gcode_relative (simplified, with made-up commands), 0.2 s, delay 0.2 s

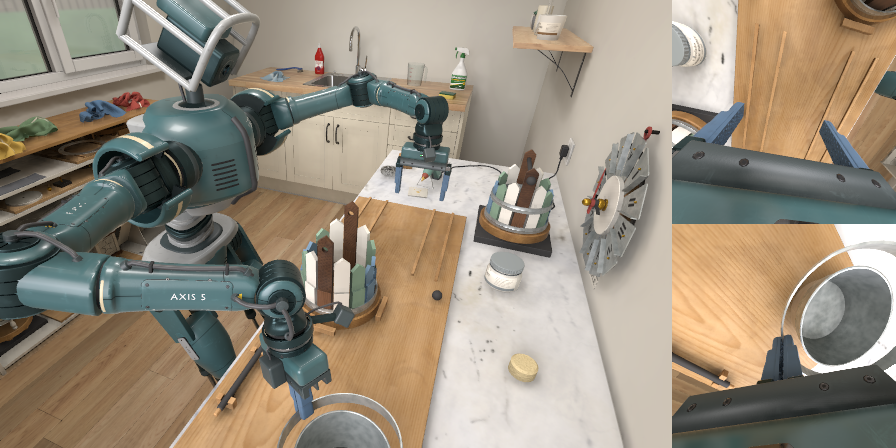R 475 -397 963, 18 -10 -98, 85 -49 21, 2. L 525 203 1057, 0 0 -100, -100 0 0, 104. Base. Camera 637 -705 1501, -30 80 -53, 93 36 2

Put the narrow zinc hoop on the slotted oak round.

T1 G91 G1 X-10.3 Y15.2 Z25.0 A0.4 B1.6 C7.0 S0.0
T2 G91 G1 X1.0 Y-17.3 Z5.6 A-0.5 B0.5 C-5.5 S103.9
